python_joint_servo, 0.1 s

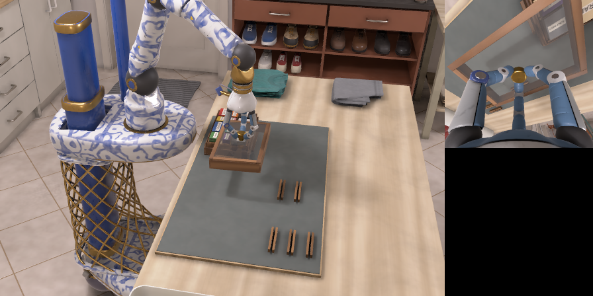R joints 25 13 -2 106 0 60 -56, 433 -185 158, 0 -1 -100, 87 50 0, 21, tips 0 -19 146, 15 10 146, -16 9 146. Torso joints 496. Base. Camera 641 -1584 1038, -16 82 -55, 98 19 0
arm.servo_j([0.431, 0.235, -0.032, 1.845, 0.005, 1.055, -0.984])
arm.gripper.move(0.021)
arm.move_thumb(0.000, -0.019, 0.146)
arm.move_index(0.015, 0.010, 0.146)
arm.move_middle(-0.016, 0.009, 0.146)
torso.move(0.496)
base.move(0.000, 0.000, 0.000)

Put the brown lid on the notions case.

arm.servo_j([0.367, 0.152, -0.001, 1.952, 0.001, 1.037, -0.888])
arm.gripper.move(0.006)
arm.move_thumb(0.000, -0.002, 0.138)
arm.move_index(-0.005, -0.003, 0.133)
arm.move_middle(0.003, -0.002, 0.135)
